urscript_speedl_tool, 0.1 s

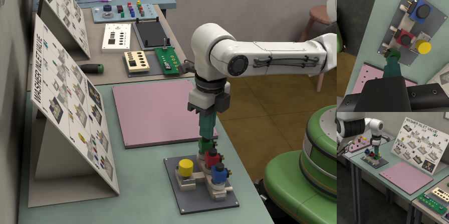R 102 650 908, 0 100 0, -64 0 -77, 0. Base. Camera 744, 1 55 84, 100 -2 0

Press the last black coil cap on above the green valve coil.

speedl(in_tool([0.003, -0.003, -0.056, 0.00, 0.00, 0.00]), a=5)
rq_move(255)
set_base([0.000, 0.000, 0.00])
